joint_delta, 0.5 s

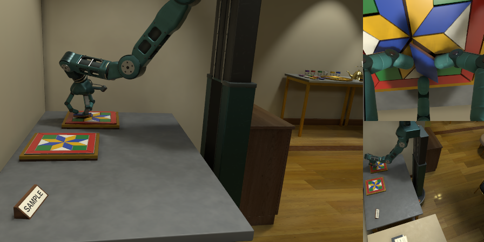R joints 29 28 68 -40 -102 -85, 436 -274 36, 0 0 -100, 65 76 0, 33, tips 0 -25 136, 22 13 136, -21 12 136. Torso joints 722. Base. Camera 420 1167 419, -28 -92 -27, -96 27 7

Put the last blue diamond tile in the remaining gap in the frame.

R501503481504500525485t500502499i492495495m505500498 B500500500
